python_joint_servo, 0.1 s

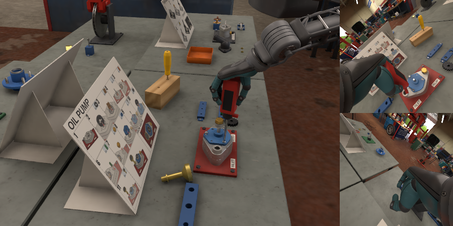R joints -1 72 28 126 72 -89 25, 441 -417 388, 1 0 -100, 100 2 1, 13, tips 17 27 107, 17 67 108, 6 43 74, -10 41 66. L joints 84 108 -97 106 119 -51 -54, 385 536 216, 1 -1 -100, -80 60 -2, 36, tips 15 -23 124, 20 -73 125, 3 -73 125, -12 -69 123. Torso joints 428. Base. Camera 713 1297 655, -17 -84 -52, -98 19 1
right.servo_j([-0.009, 1.253, 0.488, 2.198, 1.259, -1.559, 0.438])
right.gripper.move(0.013)
right.move_thumb(0.017, 0.027, 0.107)
right.move_index(0.017, 0.067, 0.108)
right.move_middle(0.006, 0.043, 0.074)
right.move_ring(-0.010, 0.041, 0.066)
left.servo_j([1.461, 1.891, -1.685, 1.845, 2.075, -0.884, -0.937])
left.gripper.move(0.036)
left.move_thumb(0.015, -0.023, 0.124)
left.move_index(0.020, -0.073, 0.125)
left.move_middle(0.003, -0.073, 0.125)
left.move_ring(-0.012, -0.069, 0.123)
torso.move(0.428)
base.move(0.000, 0.000, 0.000)

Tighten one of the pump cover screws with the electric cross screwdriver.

right.servo_j([-0.009, 1.253, 0.490, 2.197, 1.260, -1.560, 0.436])
left.servo_j([1.460, 1.889, -1.696, 1.844, 2.080, -0.877, -0.952])
left.gripper.move(0.021)
left.move_thumb(0.016, -0.059, 0.110)
left.move_index(0.020, -0.048, 0.117)
left.move_middle(0.004, -0.058, 0.120)
left.move_ring(-0.012, -0.067, 0.122)
